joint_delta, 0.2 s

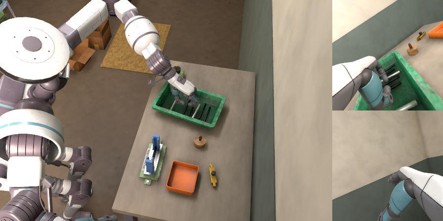R joints 22 53 83 144 56 -95 76, 404 -606 328, 85 5 -53, 27 -90 35, 119, tips 21 -14 152, 30 130 154, 6 130 155. L joints 143 49 -111 122 53 -45 62, 728 58 29, 16 -10 -98, -85 49 -19, 4, tips 24 -41 134, 27 -76 135, 9 -54 93. Torso joints 287. Base. Camera 488 -842 1122, 10 62 -78, 99 -15 0

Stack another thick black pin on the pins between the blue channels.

R500500500500500500500500 L487502499503478501503499t500501500i500500500m500500499 B500500500
